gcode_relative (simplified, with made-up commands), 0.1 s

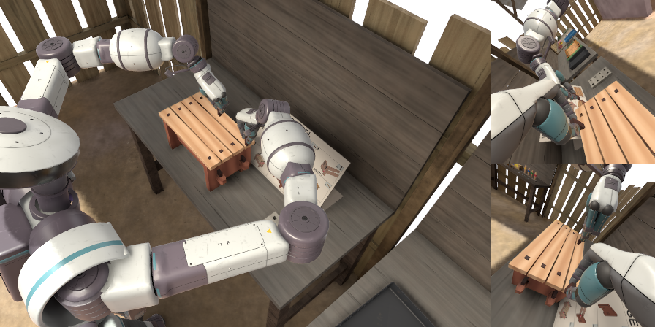R 703 103 269, 0 3 -100, 8 100 3, 0, tips 21 45 153, 24 71 155, 9 55 79. L 682 247 327, 23 -1 -97, -10 99 -3, 0, tips 22 -45 152, 24 -72 154, 9 -56 79. Base. Camera 123 -634 1323, 37 48 -79, 79 -62 0

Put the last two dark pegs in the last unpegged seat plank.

T1 G91 G1 X7.0 Y14.1 Z1.5
T2 G91 G1 X4.4 Y23.5 Z-4.7 A-0.1 B0.0 C-0.1 S0.0
